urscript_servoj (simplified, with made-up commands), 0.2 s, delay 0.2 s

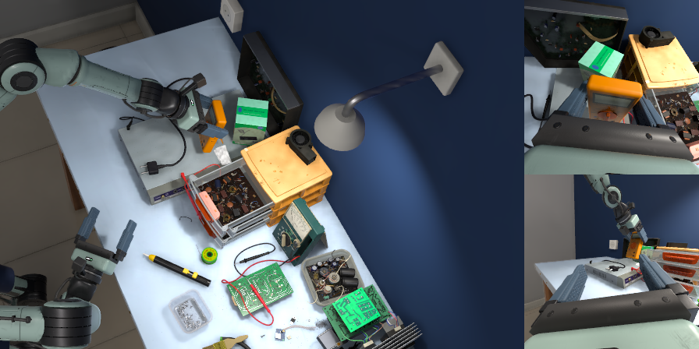R joints 3 63 6 120 112 87 -35, 330 100 101, 41 87 26, 85 -47 24, 94. L joints -1 30 -17 87 136 0 33, 591 336 169, 77 11 -63, 15 -99 2, 76. Torso joints 286. Camera 426 -664 1654, 15 49 -86, 99 -10 12
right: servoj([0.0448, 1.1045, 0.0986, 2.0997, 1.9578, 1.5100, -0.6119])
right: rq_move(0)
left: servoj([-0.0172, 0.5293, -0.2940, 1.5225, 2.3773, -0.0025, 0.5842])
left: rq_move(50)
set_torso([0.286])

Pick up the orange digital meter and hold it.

left: servoj([0.0299, 0.4115, -0.1305, 1.5914, 2.4967, -0.2795, 0.6393])
left: rq_move(77)
